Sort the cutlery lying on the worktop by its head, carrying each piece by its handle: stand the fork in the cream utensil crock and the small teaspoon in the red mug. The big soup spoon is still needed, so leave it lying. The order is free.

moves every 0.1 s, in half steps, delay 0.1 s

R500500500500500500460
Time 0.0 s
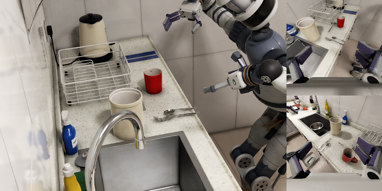C531 R522666654450543425417501556120e569677752 L548677559446552566578502562120e635681505

R501504496508498499460
R501512492520498497460
R502524484536494495500
R502536475550488495500
R505540469558480497460
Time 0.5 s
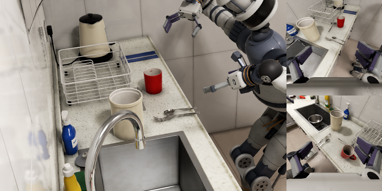C531 R522669652454557432415493552111e563673748 L548677559446552566578502562120e635681505

R505542465559474501460
R505542463555466504460
R505542463552460507463
R507540463546456509500
R506540461542452512500
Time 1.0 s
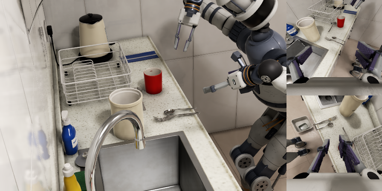C531 R524681642469585458405471512028e542659728 L548677559446552566578502562120e635681505

R504540461536448513500
R504540461534444513500
R505538463530442512500e465504444
R507538463526440512500e468510446
R505540463524440511500
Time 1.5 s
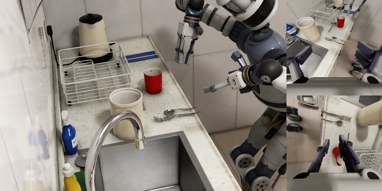C531 R525691632476593472417466456028e533658712 L548677559446552566578502562120e635681505

R505540463522440511500
R504542461522440511500
R505542463520440509500
R505546465519438507500
R503548465519438505500
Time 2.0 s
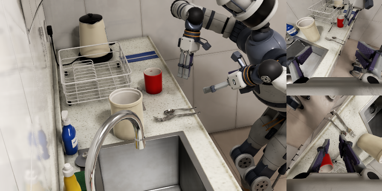C531 R526701623481596479451472417028e528660702 L548677559446552566578502562120e635681505

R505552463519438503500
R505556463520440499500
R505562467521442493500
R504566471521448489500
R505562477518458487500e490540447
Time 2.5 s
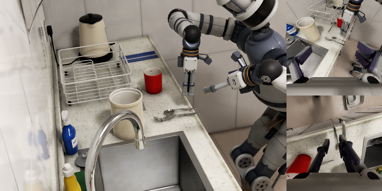C531 R527716614492599490502490401028e524666688 L548677559446552566578502562120e635681505

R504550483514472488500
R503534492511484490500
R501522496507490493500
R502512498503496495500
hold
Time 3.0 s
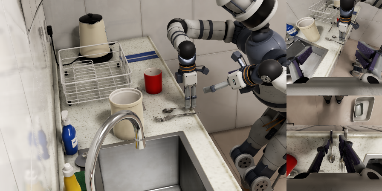C531 R528726611503600500521500402028e522673678 L548677559446552566578502562120e635682505

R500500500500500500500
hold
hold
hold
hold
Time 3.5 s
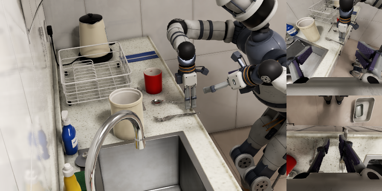C531 R528726611504600501521500402028e522674678 L548677559446552566578502562120e635682505

hold
hold
R493494483497498505500
R489488465495498509500
R488492457497496508500
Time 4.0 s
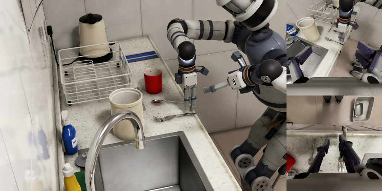C531 R527725607501600499522499402028e523673675 L548677559446552566578502562120e635682505

R490502459
R492510471500498500500
R495514482502498498500
hold
R500504498
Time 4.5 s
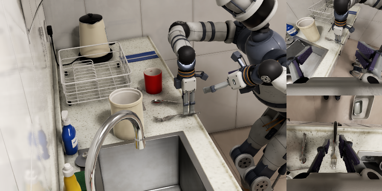C531 R525727601500600500524500403028e524673669 L548677559446552566578502562120e635682505

hold
hold
R500502500
R502506500500502500500
R504510499500504500500
R504512497500506500500
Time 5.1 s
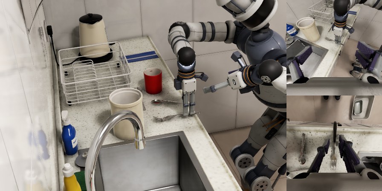C531 R525728601500600500523500403028e523674668 L548677559446552566578502562120e635682505

R502512498500506500500
R502512500
R500512500
R500512500
R500512500
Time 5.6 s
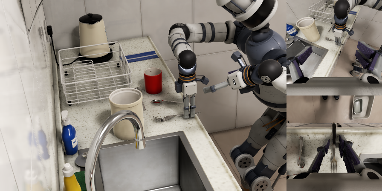C531 R525731601500600500520500402028e523676668 L548677559446552566578502562120e635682505

R500512500
R500500500
hold
hold
hold
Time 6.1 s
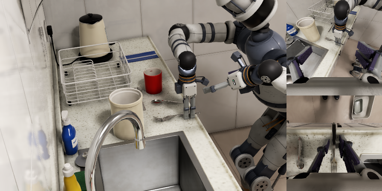C531 R526732601500600500520500402028e523676668 L548677559446552566578502562120e635682505

hold
hold
R500502500500500500472
R500504500
hold
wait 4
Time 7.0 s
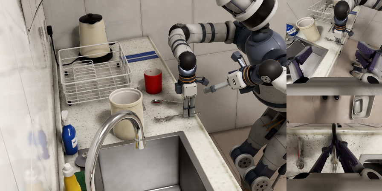C531 R526732600500600500520500402009e523676668 L548677559446552566578502562120e635682505

hold
R498488500
R498470502
R495440509497506494500
R490418516492512487500
R484406527486522476500
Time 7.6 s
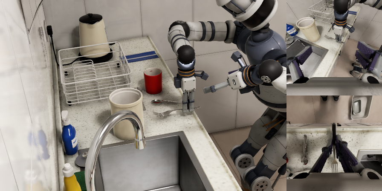C531 R525721602504600497516496401009e523672671 L548677559446552566578502562120e635682505

R479406535481530466500
R476416542478536461500
R475426546475538457500
R471434549475540455500
R469440551473540455500
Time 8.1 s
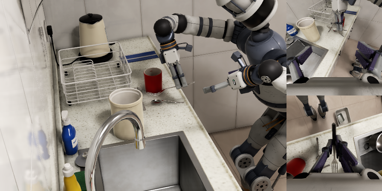C531 R519700613532590472481477405009e523671688 L548677559446552566578502562120e635682505

R469448551473540455500
R467452553473540453500
R465456554473542453500
R464462556473540453500
R462466558473540455500
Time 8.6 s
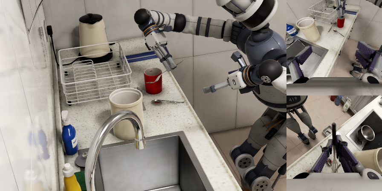C531 R510688626547563438439472426009e525679707 L548677559446552566578502562120e635682505

R460468560473540455500
R461472562473540455500
R457478567473540455500
R454488572475538457500
R454494573478536461500
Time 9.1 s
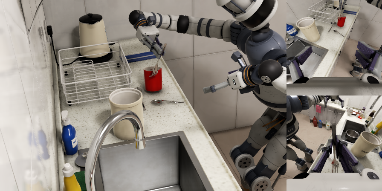C531 R501682641539531413412486455009e532686722 L548677559446552566578502562120e635682505

R461500562483528470500
R471504547489518479500
R485504522495508491500
hold
R498502500
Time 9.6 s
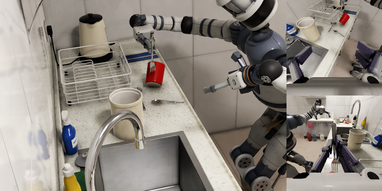C531 R493682653527513405404500473009e539691731 L548677559446552566578502562120e635682505

hold
hold
hold
hold
hold
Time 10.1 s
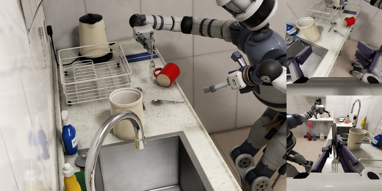C531 R493682653527514405404500473009e539691731 L548677559446552566578502562120e635682505

hold
hold
hold
hold
hold
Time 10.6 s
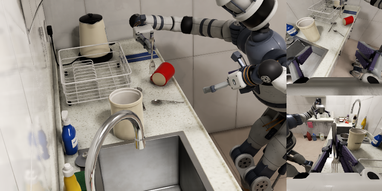C531 R493682653527514405404500473009e539691731 L548677559446552566578502562120e635682505

R500486500
R499470496
R496448486502504500500
R490432475502508498500
R481420450504518499500
R471422427506528499500
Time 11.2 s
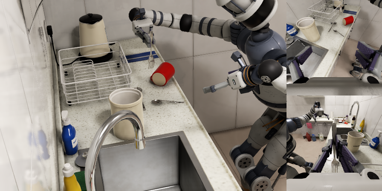C531 R492672650525515404403501475009e537687729 L548677559446552566578502562120e635682505

R464434410508536499500
R461450401508540499500
R458464395508542499500
R458476393508542499500
R456484393508542499500
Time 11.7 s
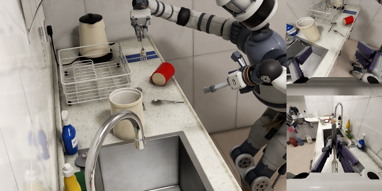C531 R483657628498523403400503503009e532676720 L548677559446552566578502562120e635682505

R455490389508540501500
R455496389508540501500
R457502389508538501500
R457506387508536499500
R455510387508534499500
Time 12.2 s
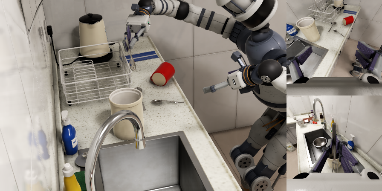C531 R472655599467530411406502535009e528661702 L548677559446552566578502562120e635682505

R455514389506532501500
R458514397506528501500
R468512418504520501500
R477510443502512502500
R488506471
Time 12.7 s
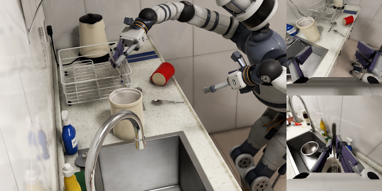C531 R462658573448536422417501556009e530653671 L548677559446552566578502562120e635682505

R495504491
hold
R500502500500502500500
hold
R500500500
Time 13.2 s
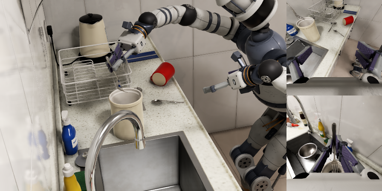C531 R460659569446536424419500558009e531654666 L548677559446552566578502562120e635682505

hold
R500516500
R503540504
R503570508
R506592511
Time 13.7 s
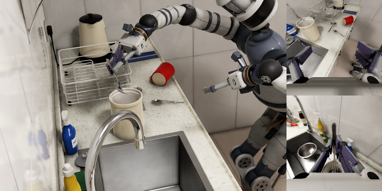C531 R460662569445536424419500558009e530654667 L548677559446552566578502562120e635682505

R510604513
R512602514
R510588515
R510570511502498498500
R509552509
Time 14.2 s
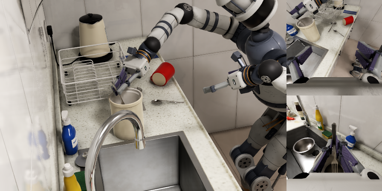C531 R462686572445535424419500558009e528656673 L548677559446552566578502562120e635682505

R505534507
R505520503500500500515
hold
hold
hold
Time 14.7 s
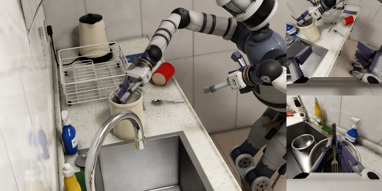C531 R463694574446536424418500558009e525662676 L548677559446552566578502562120e635682505

hold
hold
hold
hold
R505492509
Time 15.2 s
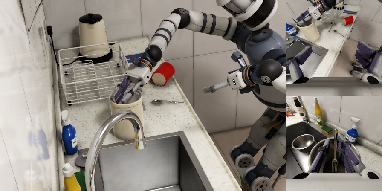C531 R463694574446536424418500558024e525662676 L548677559446552566578502562120e635682505

R513482520
R521472535
R529466548498500498500
R541460573493502491500
R550460594487502484514
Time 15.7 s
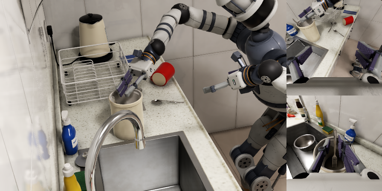C531 R469688582446535424419501558024e527658690 L548677559446552566579502562120e635682505

R555466609482502476500
R555474615478502475500
R553484615478502473500
R554492617478502471500
R554498617478502471500
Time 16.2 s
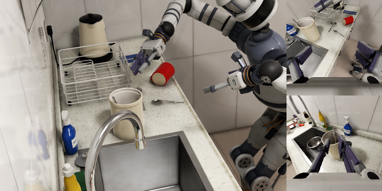C531 R482681610450532419423527558038e538659722 L548677559446552566579502562120e635682505

R552502618478504471500e581538611
R552506616478502473500e584568605
R549510614478502473500e591586596
R550514616478502473500
R550518616478502471500
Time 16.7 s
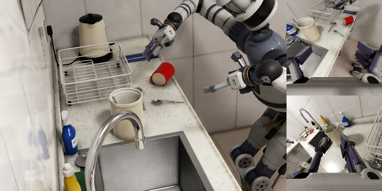C531 R494682638453527416434553553038e556671744 L548677559446552566579502562120e635682505

R547522614478502471500
R547526614476502471500
R545532615475502469500
R545538613473502470500
R540544607473502468500
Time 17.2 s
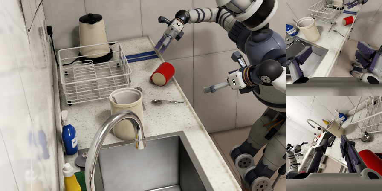C531 R506688668456520412452577541038e586693756 L548677559446552566579502562120e635682505

R540552603471502466500
R536560594471502466500
R530572582470504464500
R519584560468504462500
R507588533470504462500
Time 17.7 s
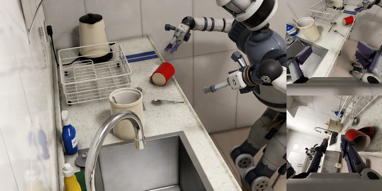C531 R517704695456508410482597517038e609709751 L548677559446552566578502562120e635682505

R494574503477502469500
R487552482485502480500
R486530474
R489516479499502496500
R494506489
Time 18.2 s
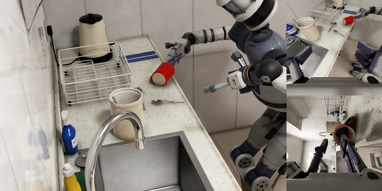C531 R515718694456501410500600501038e608712751 L548677559446552566578502562120e635682505

hold
hold
hold
R489500481
R478498461
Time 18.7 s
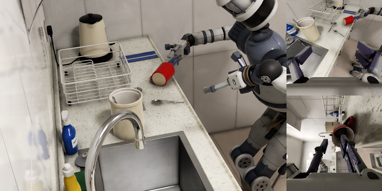C531 R514718691455502411501600502038e606711751 L548677559446552566578502562120e635682505

R473498453
R477500457
R483500466
R488500475
R494500489
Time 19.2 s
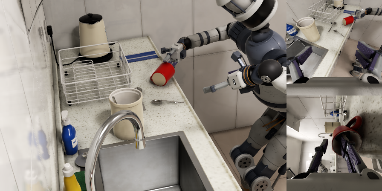C531 R508718681456502410501600502038e598711752 L548677559446552566578502562120e635682505

R497500496
hold
R500500500500500500462
hold
hold
hold
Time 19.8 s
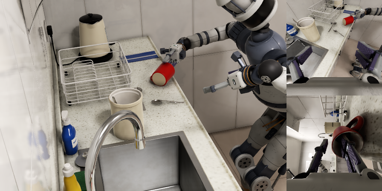C531 R508718681455502410501600502032e598711752 L548677559446552566578502562120e635682505

hold
hold
hold
hold
R500486498
R497472496502500498500
